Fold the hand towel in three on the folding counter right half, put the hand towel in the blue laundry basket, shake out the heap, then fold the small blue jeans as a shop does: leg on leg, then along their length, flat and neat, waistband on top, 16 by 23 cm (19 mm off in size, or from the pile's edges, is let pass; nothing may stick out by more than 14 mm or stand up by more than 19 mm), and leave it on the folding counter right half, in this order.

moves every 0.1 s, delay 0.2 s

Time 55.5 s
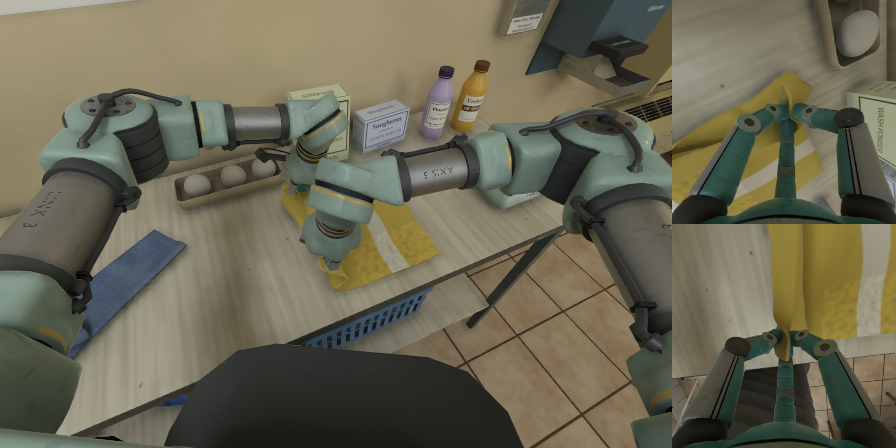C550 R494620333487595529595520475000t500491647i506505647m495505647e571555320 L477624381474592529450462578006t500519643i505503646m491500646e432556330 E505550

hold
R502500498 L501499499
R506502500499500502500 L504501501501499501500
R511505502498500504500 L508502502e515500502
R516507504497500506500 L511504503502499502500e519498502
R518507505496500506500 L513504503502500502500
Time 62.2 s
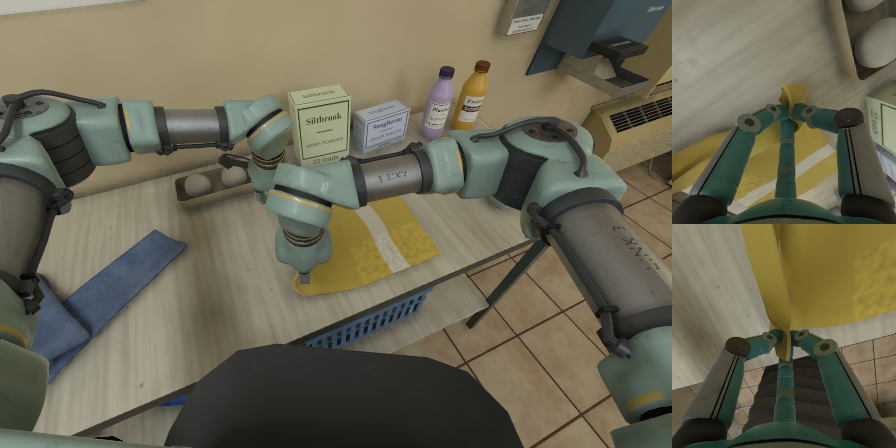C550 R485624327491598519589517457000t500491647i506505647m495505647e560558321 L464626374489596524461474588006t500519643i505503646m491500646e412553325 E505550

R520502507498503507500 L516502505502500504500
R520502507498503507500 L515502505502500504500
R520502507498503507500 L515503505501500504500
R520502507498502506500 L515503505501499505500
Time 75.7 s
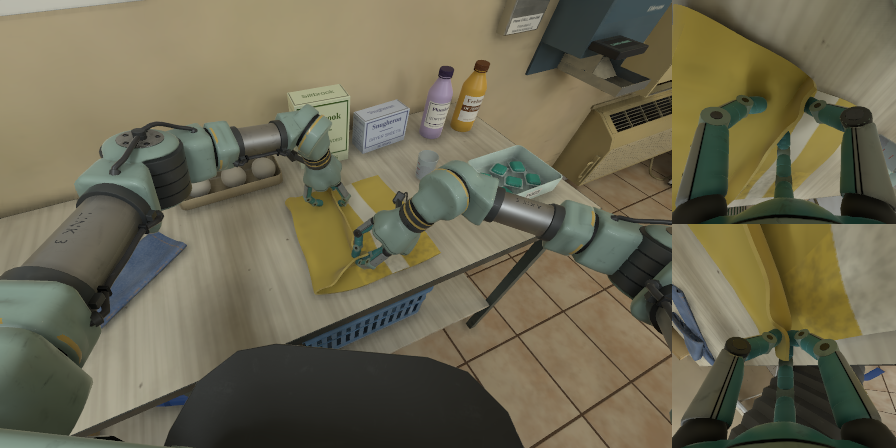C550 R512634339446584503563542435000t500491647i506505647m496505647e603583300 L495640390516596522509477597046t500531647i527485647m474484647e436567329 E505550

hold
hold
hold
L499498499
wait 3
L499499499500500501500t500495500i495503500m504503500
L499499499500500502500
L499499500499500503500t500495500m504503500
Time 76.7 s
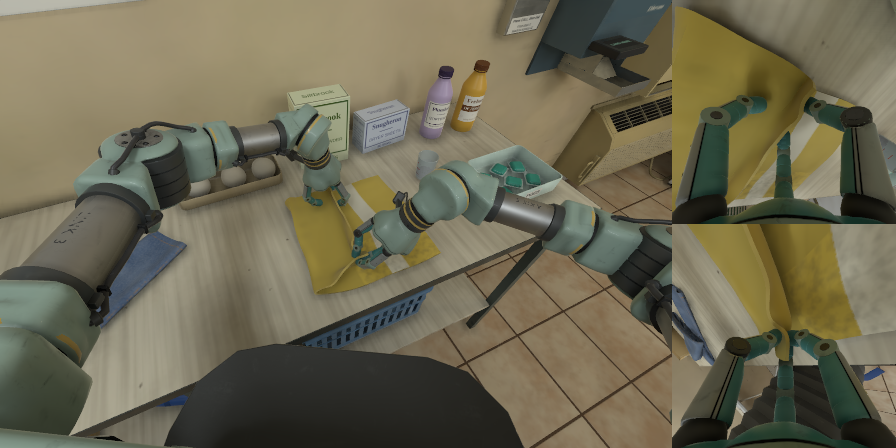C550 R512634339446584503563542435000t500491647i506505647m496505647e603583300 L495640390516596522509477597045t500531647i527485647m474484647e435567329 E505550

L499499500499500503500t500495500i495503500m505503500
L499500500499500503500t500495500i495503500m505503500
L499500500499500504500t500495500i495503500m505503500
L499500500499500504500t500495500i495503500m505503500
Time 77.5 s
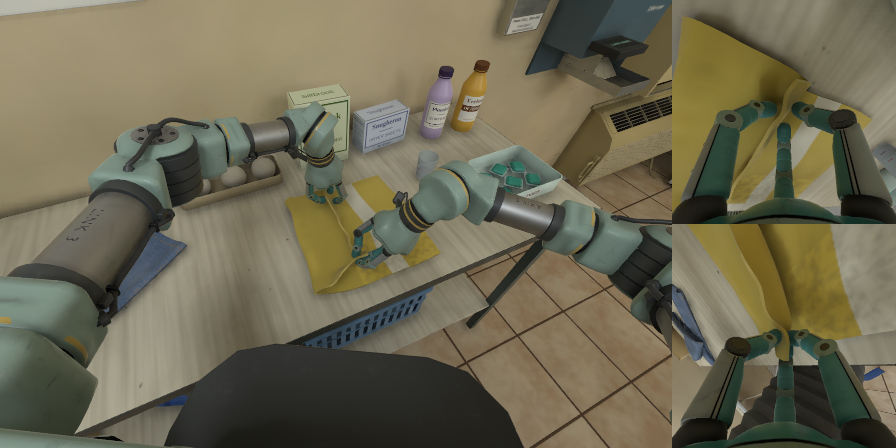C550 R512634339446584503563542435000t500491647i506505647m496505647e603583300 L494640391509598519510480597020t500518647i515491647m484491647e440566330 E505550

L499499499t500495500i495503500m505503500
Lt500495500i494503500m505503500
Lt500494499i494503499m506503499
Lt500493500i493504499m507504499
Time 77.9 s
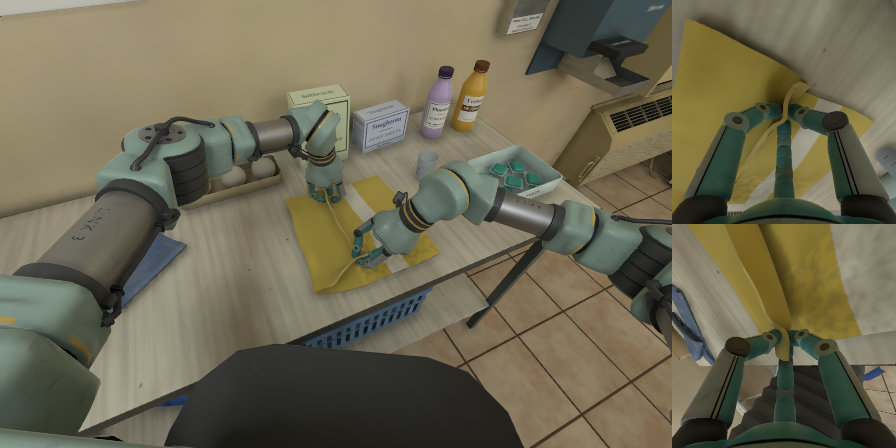C550 R512634339446584503563542435000t500491647i506505647m496505647e603583300 L494641391507598518510481598009t500513647i511494648m489494648e443566330 E505550

Lt500493499i496502498m508504498
Lt500493499m504501498
Lt500491499
Lt500492495i486508492m512506493
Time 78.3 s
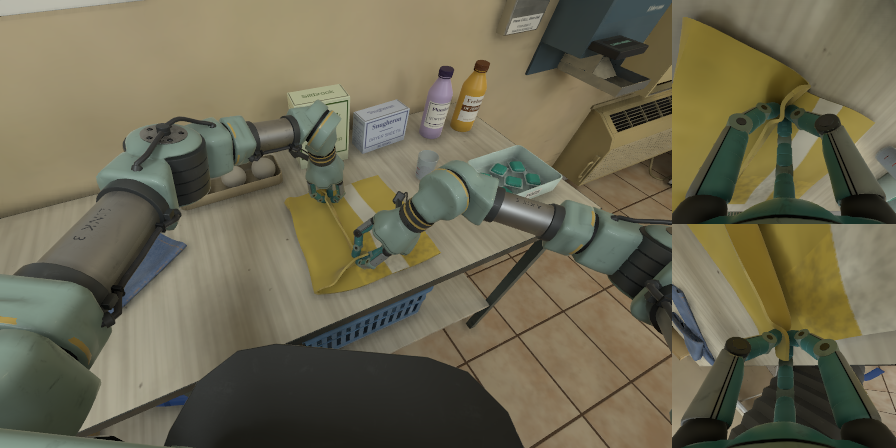C550 R512634339446584503563543435000t500491647i506505647m496505647e603583300 L494641391507598518510481598005t500508648i512494650m491495649e443566330 E505550

Lt500481487i471517480m526514482
Lt500472478i460525465m537521468
Lt500470477i458525461m537520465
hold
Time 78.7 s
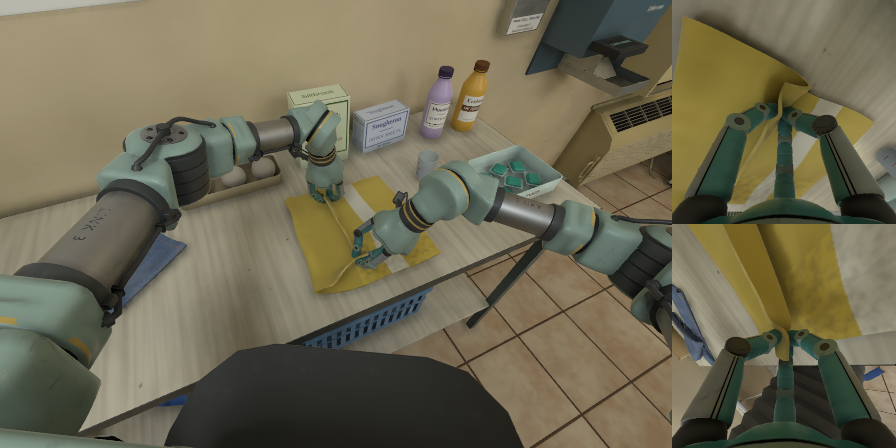C550 R512634339446584503563542435000t500491647i506505647m496505647e603583300 L494641391507598518510481598001t500505647i511493649m494498647e443566330 E505550

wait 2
R497497498502498498500 L495494496501500501500
R495495497504496496500 L491489494501500502500
R493493496506495495500 L488484493501500503500
R493493496507494494500 L487483493
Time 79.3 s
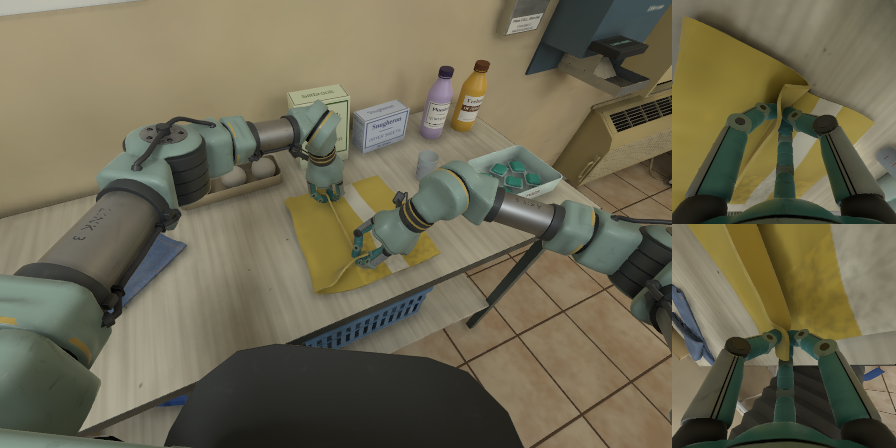C550 R512634339446584503563542435000t500491647i506505647m496505647e603583300 L494640391507598518510481598000t500505647i511494649m493498647e443566330 E505550

R493493496507494494500 L487483492500499503500
R493493496507494494500 L487483492500499503500
R493493496506494494500 L487483492500499503500
R492492496506494494500 L487483492500500503500
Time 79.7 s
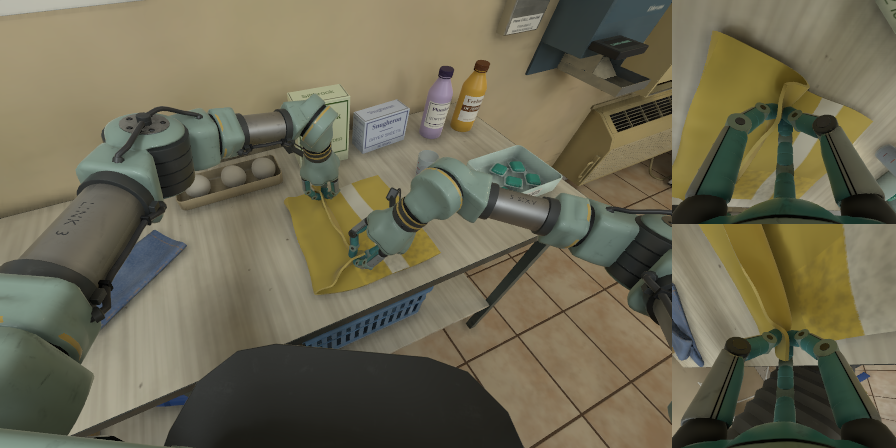C550 R510632338451587506569543442000t500491647i506505647m496505647e601580302 L491636389504598519511481598000t500505647i511494649m493498647e438562330 E505550

R490493495505495494500 L484485491500500503500
R487492494504496495500 L481488490500500503500
R486493493503497495500 L479490489500500503500
R485493492503498495500 L478490489500500503500
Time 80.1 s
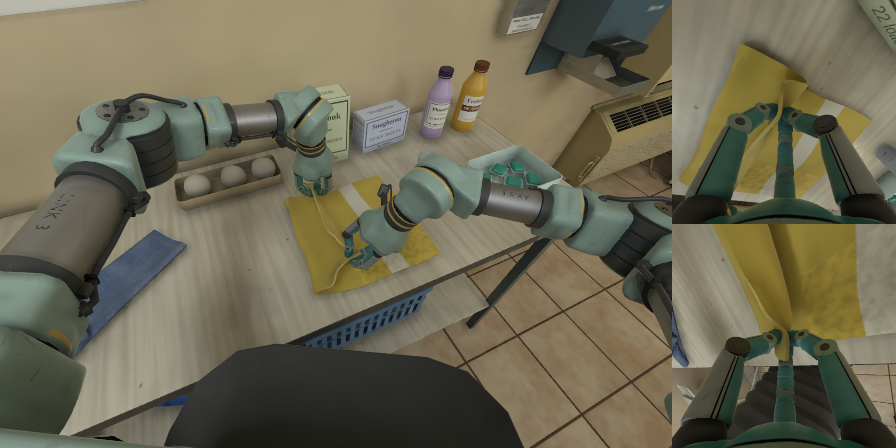C550 R508630337456589508576542449000t500491647i506505647m496505647e598576305 L486631387501598519511481598000t500505647i511494649m493498647e434557330 E505550

R485493493503498495500 L479491489500500503500
R485493492502498494500 L479491489500500504500
R485493492502497495500 L479491489500499504500
R485492492502497495500 L479490489500499504500
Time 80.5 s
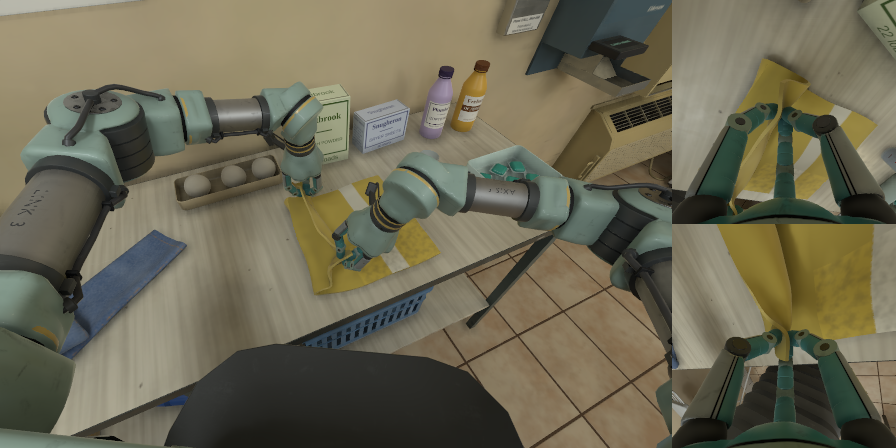C550 R504629335461592510579539453000t500491647i506505647m496505647e594574309 L480628384498598519511481598000t500505647i511494649m493498647e427554329 E505550

R486493492502497495500 L478491489500499503500
R486493493502498495500 L480491490500500503500
R490495494502499496500 L485493492
hold
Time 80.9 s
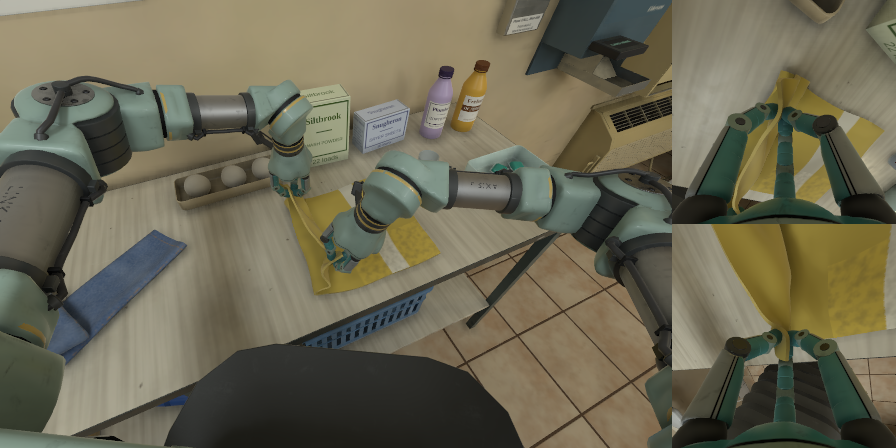C550 R499627333466593511583535456000t500491647i506505647m495505647e588570312 L473626381494598519511481598000t500505647i511494649m493498647e422551328 E505550

hold
hold
hold
hold
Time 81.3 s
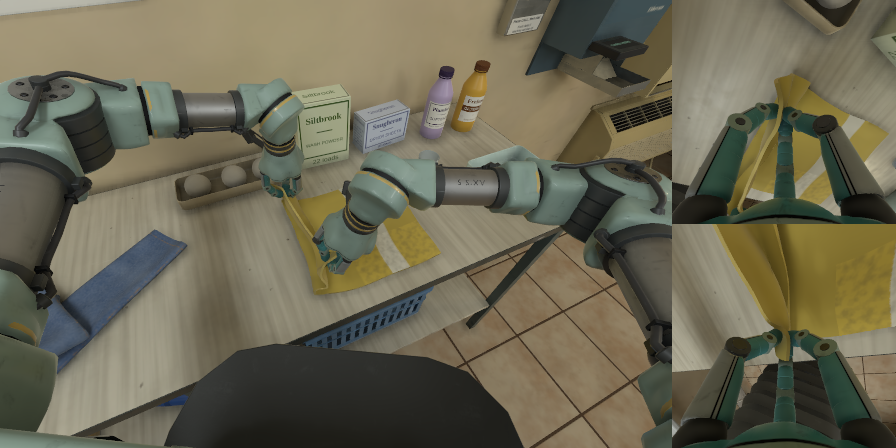C550 R497626332469594512584533458000t500491647i506505647m495505647e584568314 L469624380492598519512482598000t500505647i511494649m493498647e419549327 E505550

hold
hold
R504501500499499502500 L505501500500499503500
R508503502499499504500 L510503503501499505500
R512505503499499505500 L515505504502498508500
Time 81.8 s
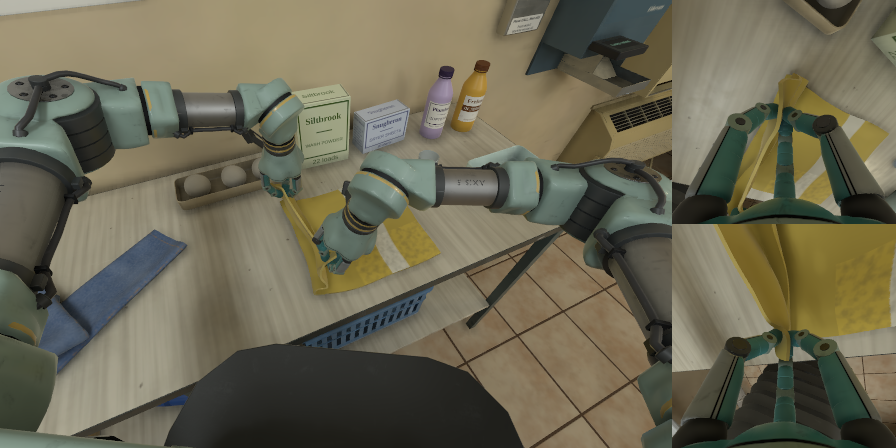C550 R497626332469594512584533458000t500491647i506505647m495505647e584568314 L469624379492598519512482598000t500505647i511494649m493498647e419549327 E505550

R513505504499500506500 L517506505502498508500
R513506504498500506500 L517506505502498509500
R513506504498500506500 L516506505502498508500
R512506504499499506500 L515506505502498508500
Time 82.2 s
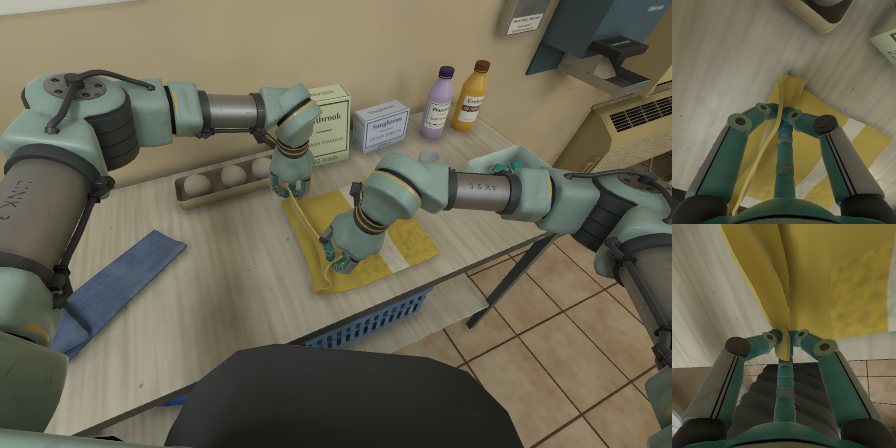C550 R499628334464593511583537458000t500491647i506505647m495505647e588571312 L473626381484597520511481598000t500505647i511494649m493498647e426549329 E505550

R512506503499499506500 L515506505502498508500
R512506504499499506500 L515506505502498509500
R512506504498500506500 L516506505502498509500
R512508504498499506500 L515508504503498508500
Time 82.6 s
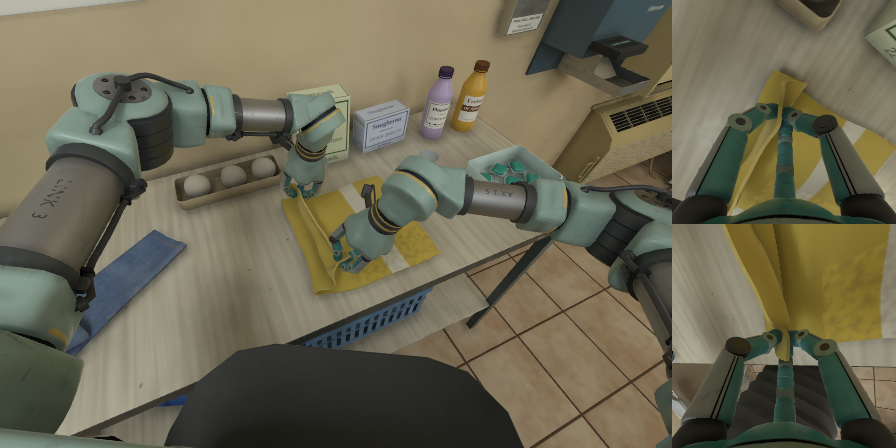C550 R503630335458590509581542458000t500491647i506505647m495505647e594575308 L478629383475594521511481598000t500505647i511494649m493498647e437550331 E505550

R511511503497499507500 L514511504503498508500
R510513503497499507500 L512514504503497508500
R509514503497499507500 L512515504502497508500
R509514503497499507500 L512515504502497507500
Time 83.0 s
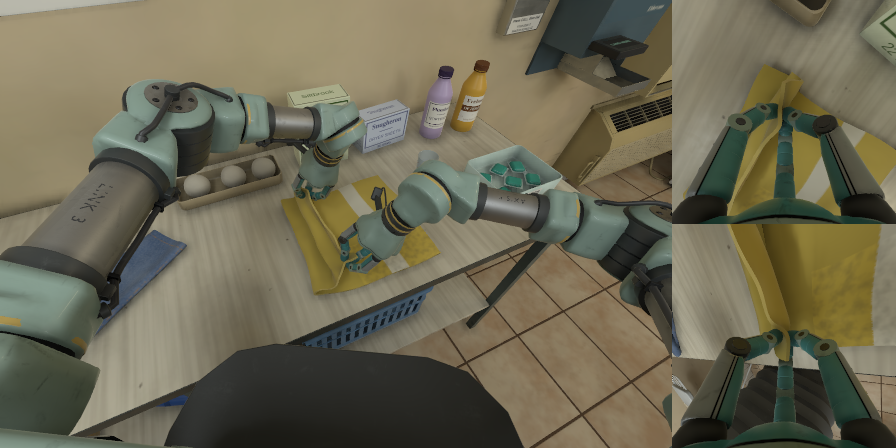C550 R507633337451587506578546457000t500491647i506505647m495505647e598578305 L482632385466591523510479597000t500505647i511494649m494498646e448553331 E505550

R509514503497499507500 L512515503502497507500
R509514502496499507500 L512515504502497507500
R508513502496499506500 L511515503502498507500
R506509501 L508510502502498505500
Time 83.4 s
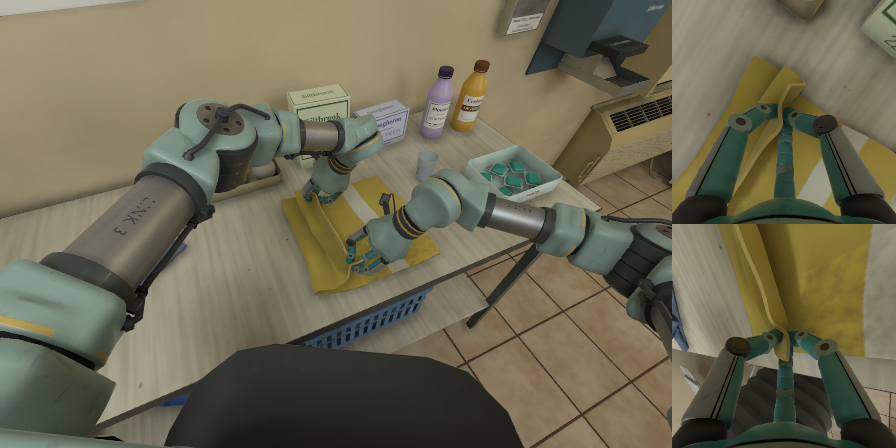C550 R510638338445583502575550456000t500491647i506505647m495505647e602583301 L486637387458588523509478597000t500505647i511494649m494498646e460558329 E505550

hold
R500501499500500501500
hold
hold
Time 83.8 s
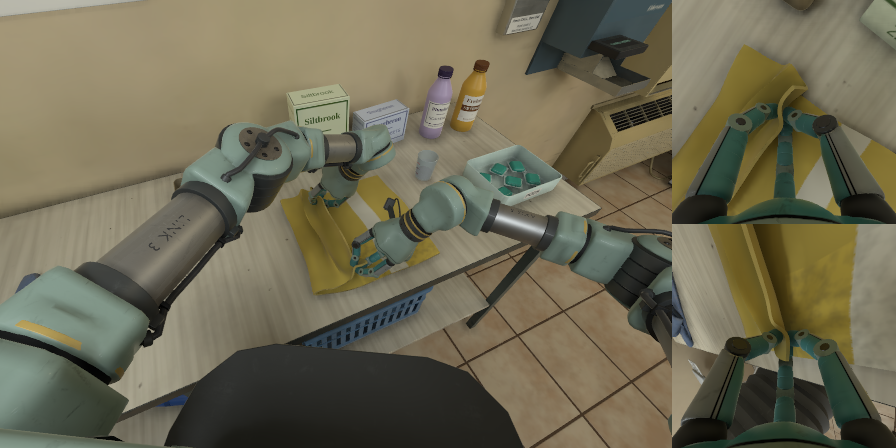C550 R511641338441581499573552455000t500491647i506505647m495505647e603586298 L488641388452585523508477597000t500505647i511494649m494498646e470564326 E505550

hold
L499498498
hold
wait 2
R501499499 L500498498501501499500
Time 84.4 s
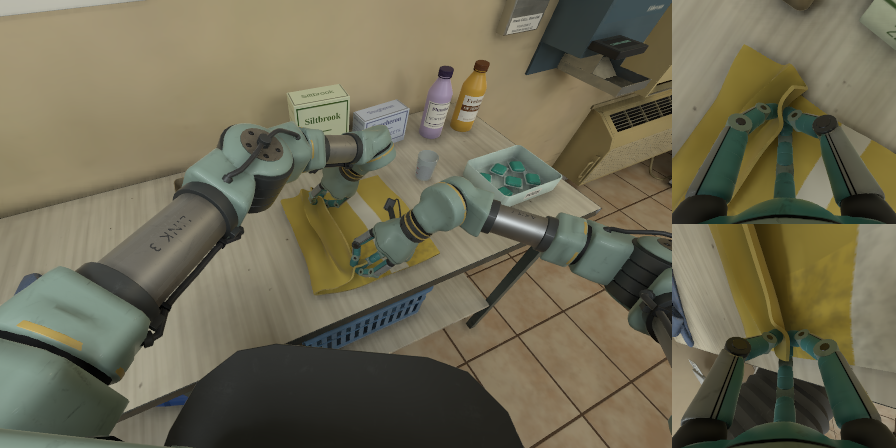C550 R511641338441581499572553455000t500491647i506505647m495505647e603586298 L488641388452585524508477597000t500505647i511494649m494498646e471565326 E505550

R504499499 L503498498501501498500
R507499498 L506498498502501497500
R508499498 L508499497502501497500
R507499497 L508499498502501497500
R507499498 L507499498502501497500
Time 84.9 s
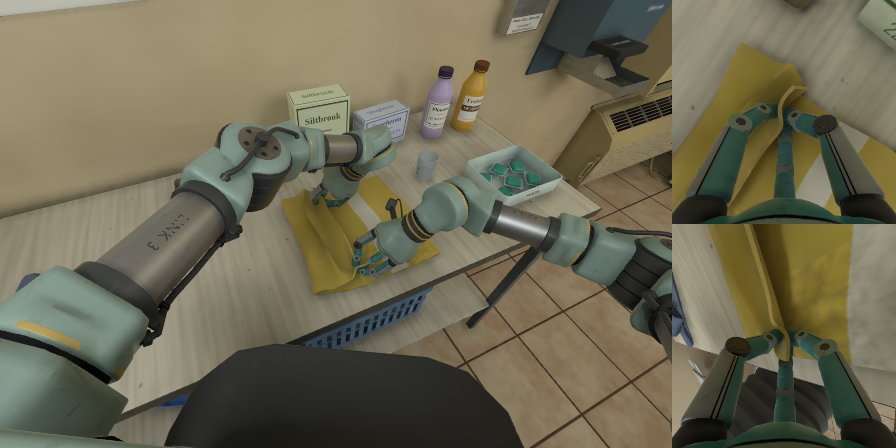C550 R513641338441581499572553455000t500491647i506505647m495505647e604586297 L490641388454585525508476597000t500505647i511494649m494498646e470564327 E505550

L505499498
hold
L500498498500500499500
hold
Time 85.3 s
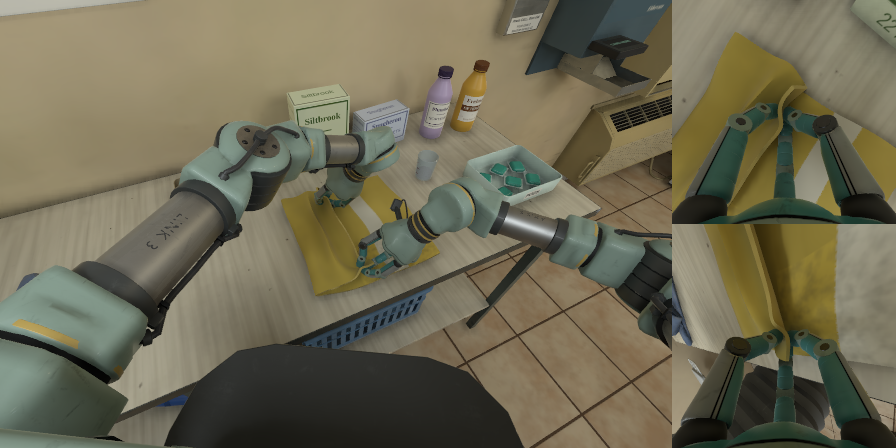C550 R515641338441581500572553456000t500491647i506505647m495505647e606586296 L492641388457586527508474596000t500505647i511494649m494498647e470564327 E505550

hold
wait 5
R500497499500500499500t500528481i469481470m531479470 L500498499501500498500t500475481i463522466m533517470
R502496500501500498500t500508492i488492488m511491488 L502497500502501497500t500495492i482511485m513506488
R504495501t500485498i513506498m486505498 L503496500503501495500t500514498i508496496m488491499
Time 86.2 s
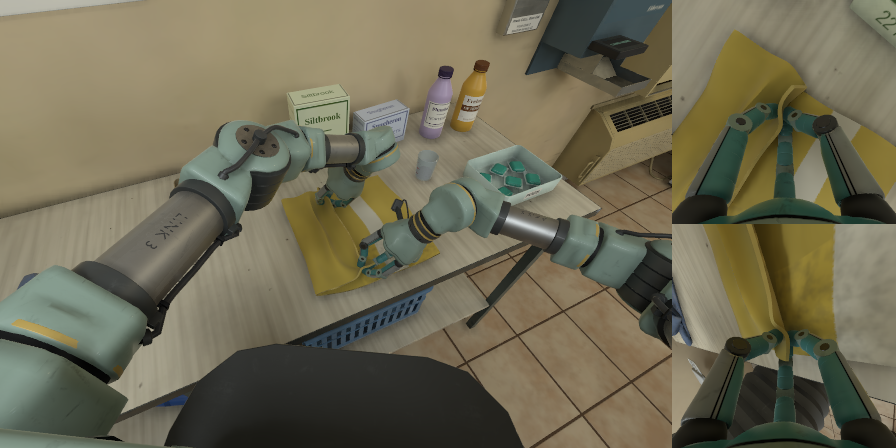C550 R515641338441581499572553455000t500491647i506505647m495505647e606586296 L493641388457586527508474596000t500505647i511494649m494498647e470564327 E505550

R505495501502500497500t500477500i523512500m476511500 L503496500503501495500t500526501i518489498m478485501
R506495501t500475501i526514501m473513501 L503496500503501495500t500527502i520487499m475482502
R505495501502501497500t500485501i517509502m482510502 L504496500502502495500i516490501m482488502
R506496502502501497500t500496500i506503501m493504501 L504496500502502495500t500506500i506496500m493496500
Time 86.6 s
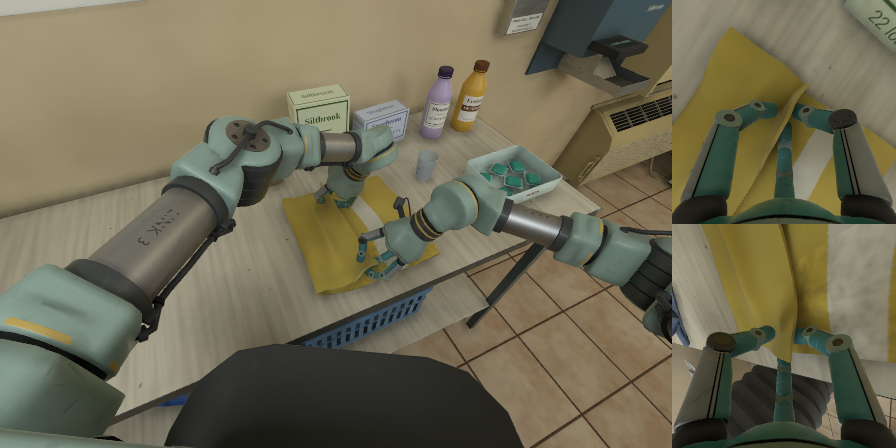C550 R517640339443582500574552456028t500475646i518511645m482510645e606585296 L494640389462587530508471595027t500522646i519489646m482490646e467563328 E505550

R506495502502501497500 L505495500502502494500i501500500m499500500
R507493501502500495500t500502500m501500500 L506493501503501493500i499501500m501501500
R508491501502501494500 L507491501502501493500t500494498i493504498m507504498
R509490502502501492500 L508489502502501492500t500490497i488507496m513507496
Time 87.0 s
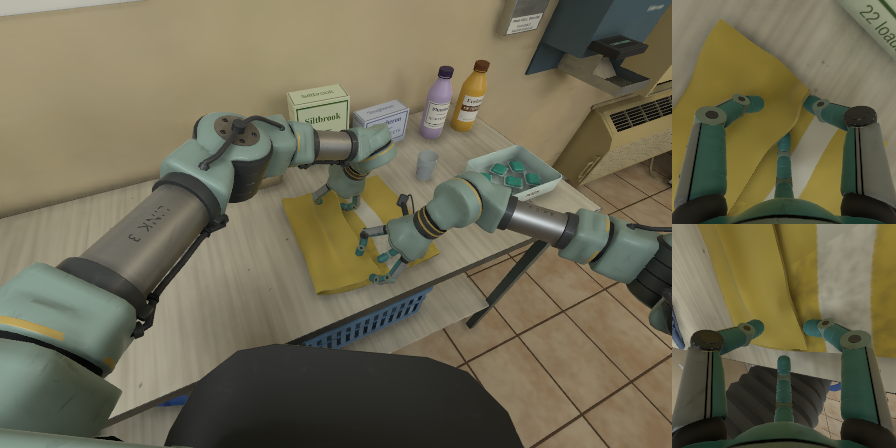C550 R519639340445584503575550456052t500466647i529517647m470517647e607583296 L496639389467589532508468595052t500534647i529483646m470483646e464562328 E505550

R510490502502501492500 L509488502501502492500
R510489502502501492500 L509488502501502492500t500504502i504497502m496497502
R510487501502500492500 L508487502501502493500m491495503
R511482499501500490500 L505482500500502494500i509495503
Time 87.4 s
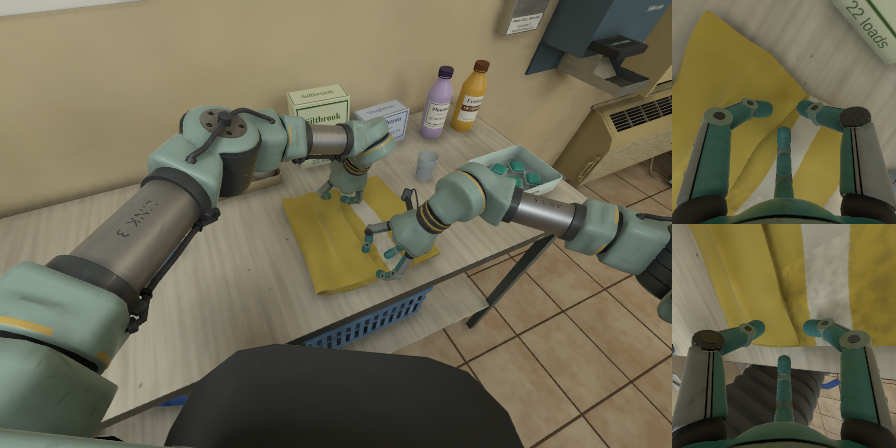C550 R523637341452588505578545457050t500467646i529517647m471517646e608579297 L500636390475590535507466594030t500525644i519489643m481489643e461560329 E505550

R512475498500500488500 L503475498498504496500t500503500
R513470497500500487500 L501470497497505497500
R513467496500500486500 L499467497496505498500
R513467495500501486500 L499467496496505498500
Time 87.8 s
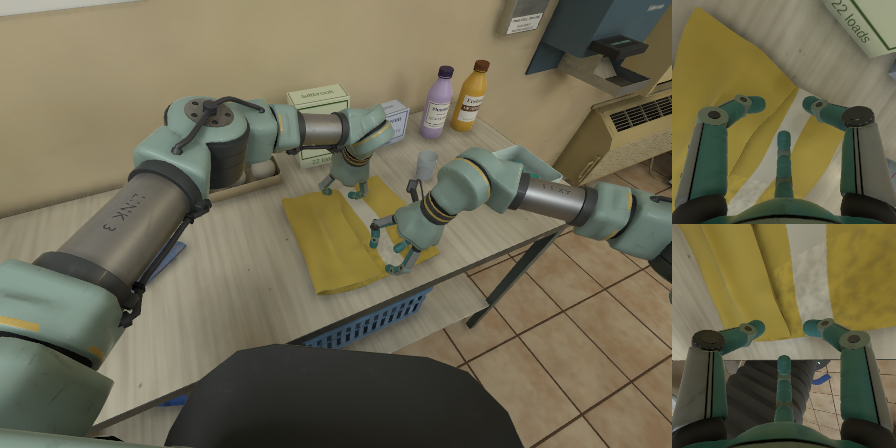C550 R527631341462592506582537457050t500467646i529517647m471517646e609573299 L502631391482592535507466594049t500533647i528484647m472484646e458557330 E505550

R512468495500501487500 L500468496496505498500
R509477496 L499477497
R505486497499500495500 L499487498
hold
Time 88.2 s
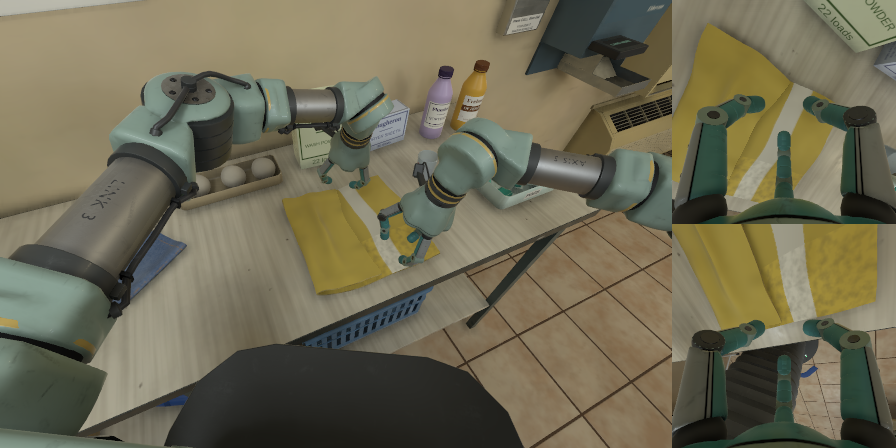C550 R532621340476597506587525456050t500467646i529517647m471517646e608562302 L502621390486594532512470595050t500533646i529484647m472484646e455550330 E505550

hold
R499499500500500499500
R499499499
hold
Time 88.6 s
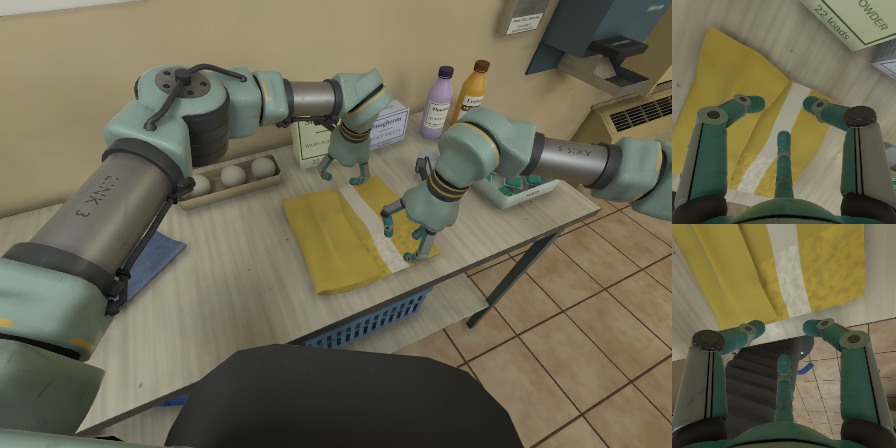C550 R533619339478597505587522456050t500467646i529517647m471517646e607558303 L502619390486594531513471595050t500533646i529484647m472484646e455548330 E505550

hold
L498498498
R497499498 L497498498 B501499500
R496499498 L496499497 B502497500
R494499497 L495499497 B502496500
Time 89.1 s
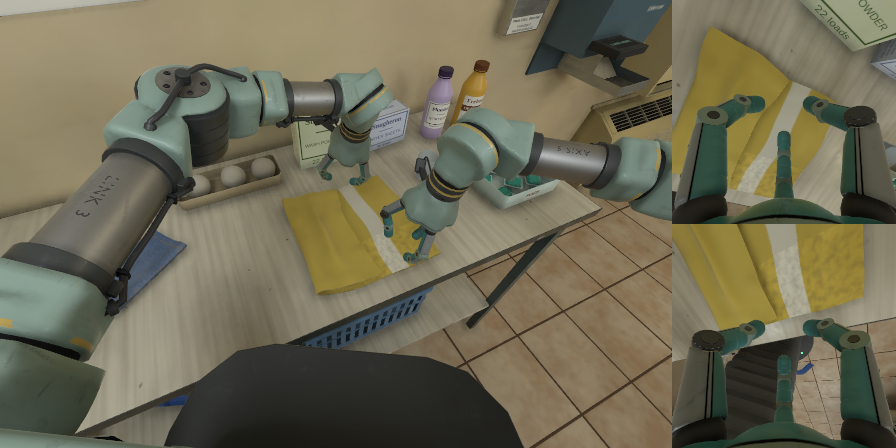C550 R533619339479598506587522456050t500467646i529517647m471517646e607558303 L502619390486594531513471595050t500533646i529484647m472484646e455548330 E505550

R494499496 L494499496 B503495501
R492498494 L492498494 B504494501
R490498494 L489498493 B505492501
R489499493 L488499493 B505491500
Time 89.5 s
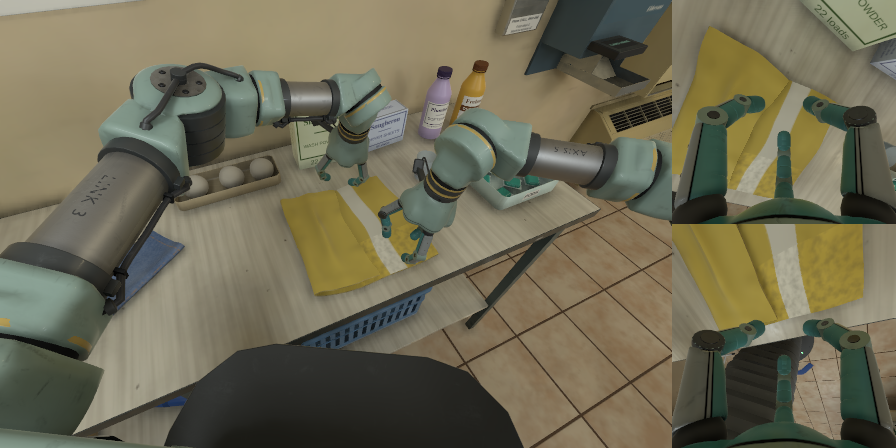C550 R532620339479598506587521456050t500467646i529517647m471517646e607558304 L501619389486594531513471595050t500533646i529484647m472484646e453548331 E505550

R488499492 L487499492 B506490500
R486499491 L487499492 B506489501
R485499491 L485499491 B507488501
R483499491 L484499490500501500500 B508487501
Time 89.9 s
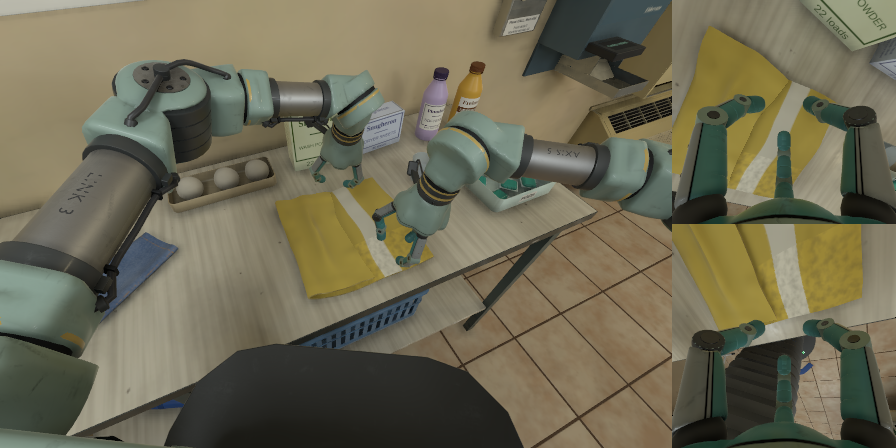C550 R529619337479598506587521456050t500467646i529517647m471517646e605559305 L498619388486594531513470595050t500533646i529484647m472484646e449547331 E505550

R483499490 L483498490 B508487501
R482499490 L483499490 B508486501
R481498489 L482498489 B509486501
R481498489 L481498489 B509485501
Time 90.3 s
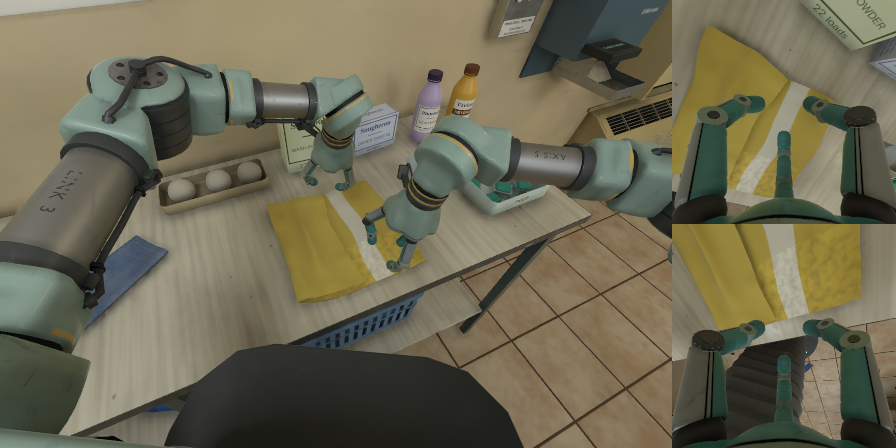C550 R524620335479598506587521456050t500467646i529517647m471517646e602559307 L493619385486594531513470595050t500533646i529484647m472484646e443546331 E505550

R481499489500501500500 L481499489 B509485501
R481499488 L480499489 B509485501
R481499488 L481499488 B509485501
R480499489 L481499489 B509485501
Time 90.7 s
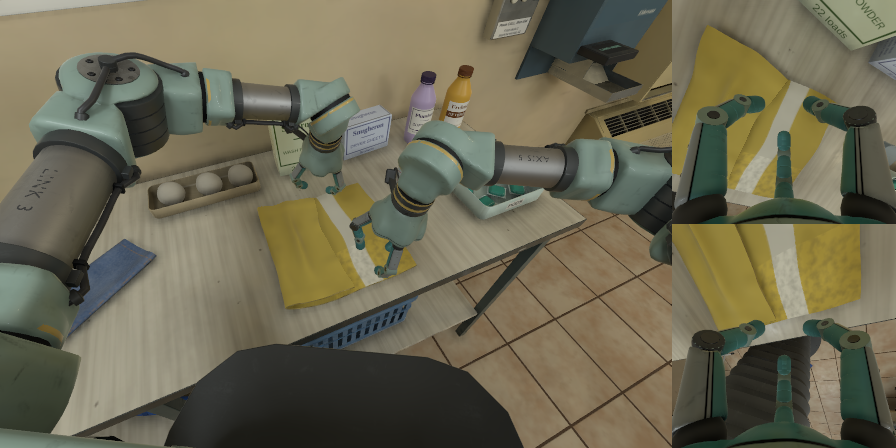C550 R518619331479598506587521456050t500467646i529517647m471517646e598560309 L488619382487594532514470594050t500533646i529484647m472484646e436545330 E505550

R481499489 L481499489 B509486502
R481499489 L482498489 B508486502
R482499489 L482498490 B508486501
R483498489 L483498490 B508487501
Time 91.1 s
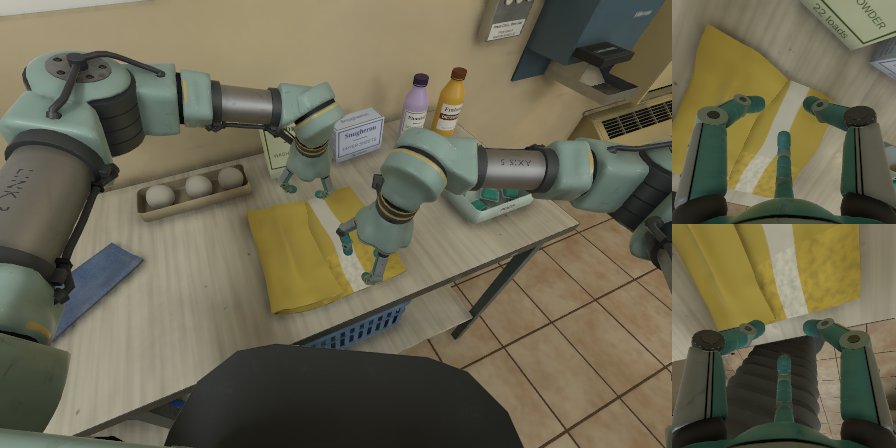C550 R512620328479598506587521456050t500467646i529517647m471517646e593560312 L482619379487594532514470594050t500533646i529484647m472484646e429544329 E505550

R485498490 L485498490 B508488501
R485499491 L485499491500501500500 B507489501
R486499492 L486499492 B506490500
R487499492 L487499492 B505491500
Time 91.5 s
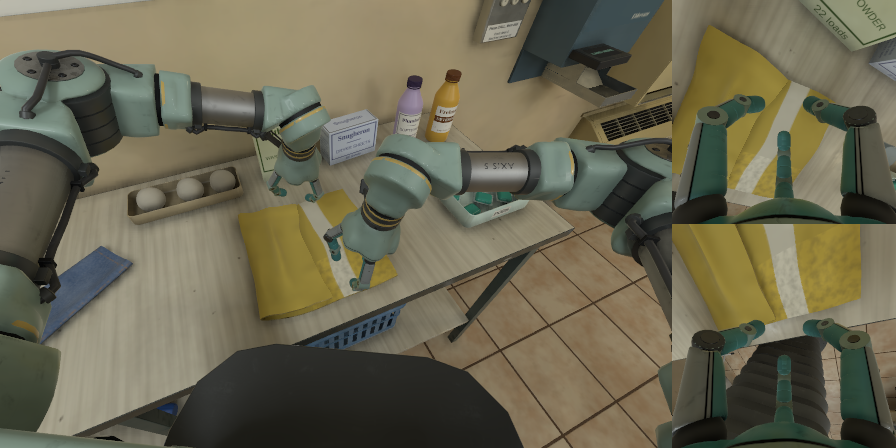C550 R506619325479598506587521456050t500467646i529517647m471517646e588561314 L476619376487594532514470594050t500533646i529484647m472484646e423543328 E505550

R488498493 L489499493 B505492501
R490498494 L491499493 B504493501
R491499495 L492499495 B504494500
R494499496 L493499495 B503495500
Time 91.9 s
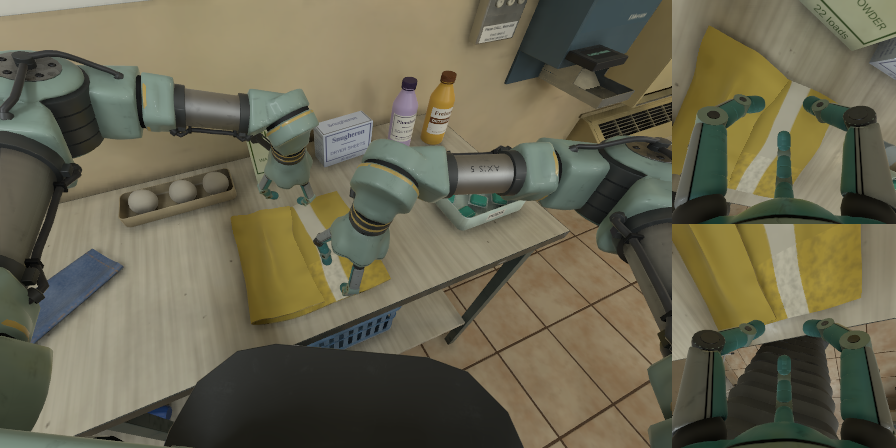C550 R502619323479598506587521456050t500467646i529517647m471517646e584561315 L472619374487594532514470594050t500533646i529484647m472484646e419543327 E505550

R496499496 B502496501
R497499497 L497499497
hold
hold
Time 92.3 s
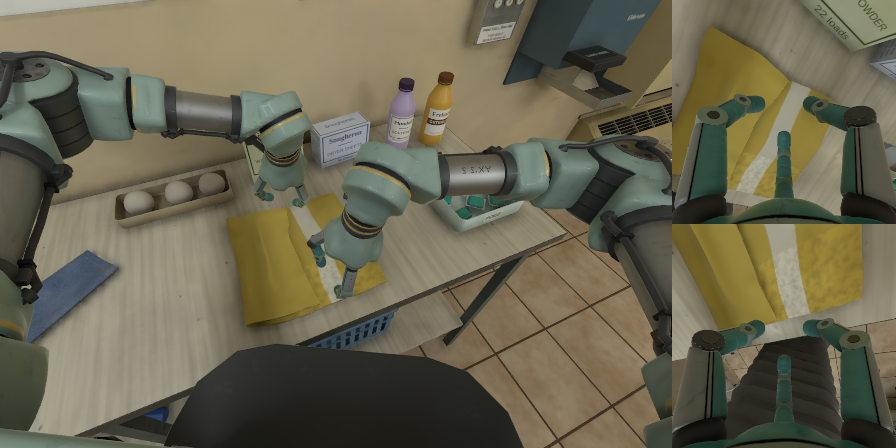C550 R500620322479598506587521455050t500467646i529517647m471517646e582561316 L470619373487594532514470594050t500533646i529484647m472484646e416543326 E505550

hold
hold
hold
hold
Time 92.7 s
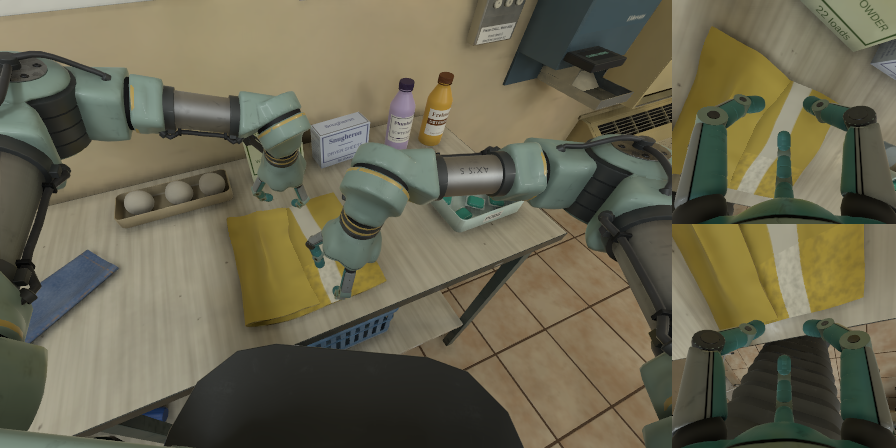C550 R499619322479598506587521456050t500467646i529517647m471517646e582561317 L470619373487594532514470594050t500533646i529484647m472484646e416543326 E505550

hold
hold
R495501498500508500500t500501500i497498499m502499500 L496500497499504500500t500499500i498501500m502501500
R489503497499516500500t500505499i493496498m506496498 L492503497498507500500t500495499i493504498m507504498
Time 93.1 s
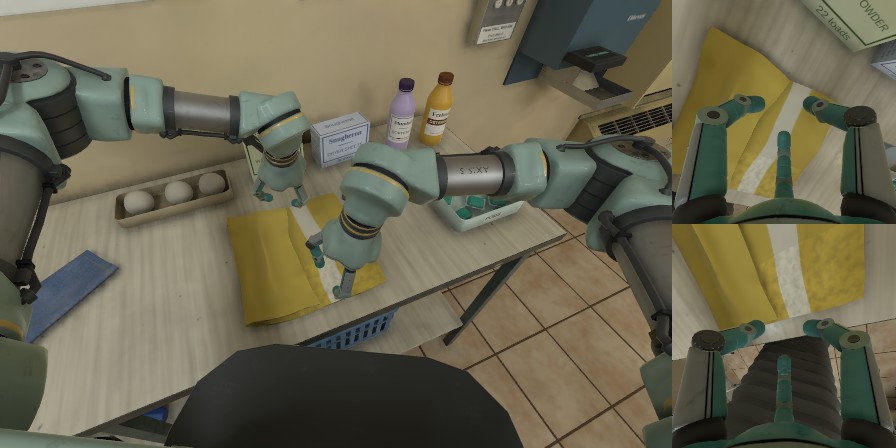C550 R499620322479598506587521456050t500467646i529517647m471517646e582561316 L470619373487594532514470594050t500533646i529484647m472484646e416543326 E505550

R484505496499522500500t500502500i497498499m502498500 L488505496497510500500t500498499i497502499m503502499
R482505496498525499500t500500501i501501500m499500500 L486506496497511500500t500500501i501499500m499499500
R482506496499525499500t500498501 L486505495497512500500t500502501i503498501
R482506496499526499500 L486505495497512499500m497498501
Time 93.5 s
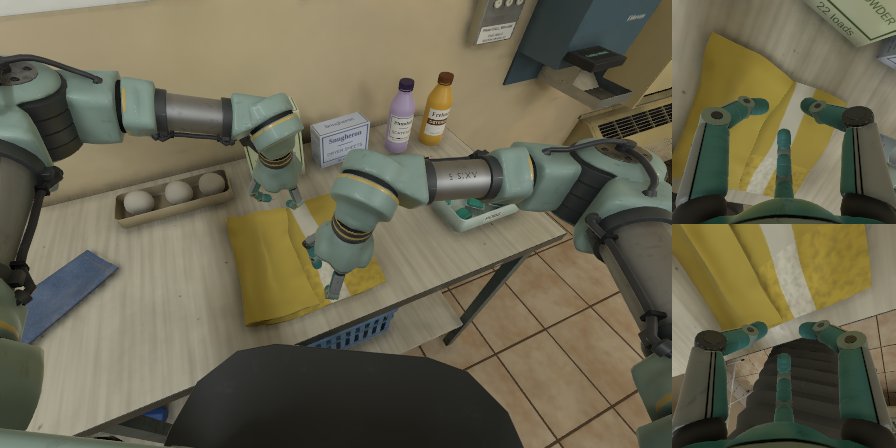C550 R496621321480598508579521442042t500470646i524514646m475515646e578563317 L467621372489595530521472594042t500530646i524486645m476486645e414543325 E505550

R483506496499526500500 L487505495497512499500
R483505496498526500500 L487505495497512500500
R483505496498526500500 L487505495497512500500
R483505496499526499500 L487505496497512500500
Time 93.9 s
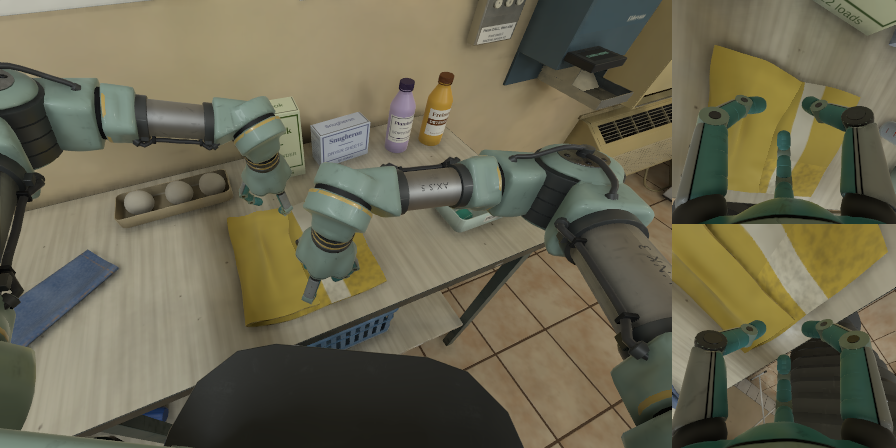C550 R491623321484598512559519422047t500468647i527516646m472516646e571566319 L463623371494596528533475591047t500532647i527484646m472484646e408545323 E505550

R482506496499525499500 L487505496497512500500
R482506495499525499500 L487505496497512500500
R483506496499525500500 L487505495497512500500
R483505496499526500500e474504500 L487505495497511500500
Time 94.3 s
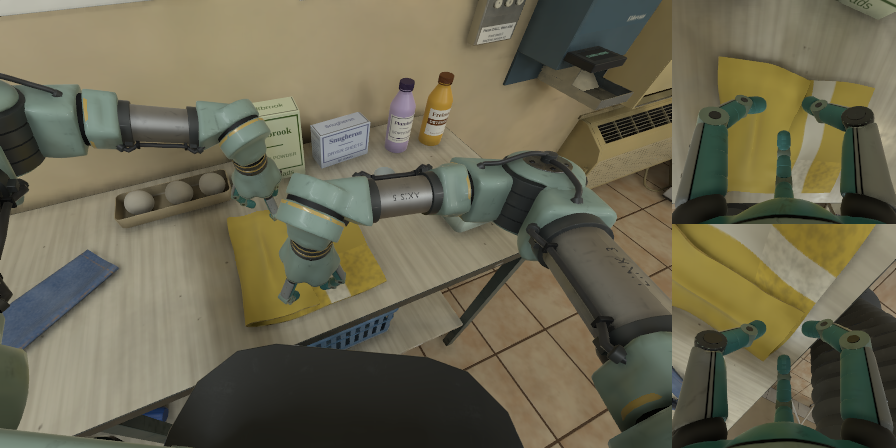C550 R485625320488598514535517408048t500468647i527516646m472516646e562569319 L459625370497597526545478586047t500532647i527484646m472484646e404546321 E505550

R483505496499526500500e475498501 L488506495497511500500
R483505496498525500500e474493501 L487506496497512500500
R483505496498525500500e474496500 L487506495497512499500
R483505497499525499500 L487505495497512499500
